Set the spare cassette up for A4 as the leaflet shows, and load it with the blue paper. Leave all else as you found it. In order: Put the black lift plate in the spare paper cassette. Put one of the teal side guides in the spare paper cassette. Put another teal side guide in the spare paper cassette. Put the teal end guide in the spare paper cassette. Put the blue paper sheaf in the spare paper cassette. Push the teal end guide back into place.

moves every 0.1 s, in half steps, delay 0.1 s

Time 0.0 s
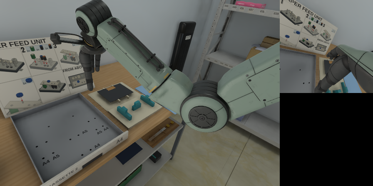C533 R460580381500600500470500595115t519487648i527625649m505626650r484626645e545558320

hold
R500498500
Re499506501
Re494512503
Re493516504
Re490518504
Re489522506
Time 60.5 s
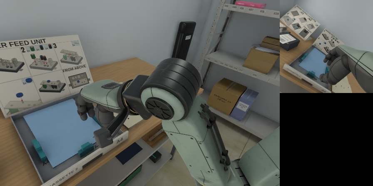C533 R480581322481597518431474568046t519524649i531589650m508588650r486549580e571598295

done
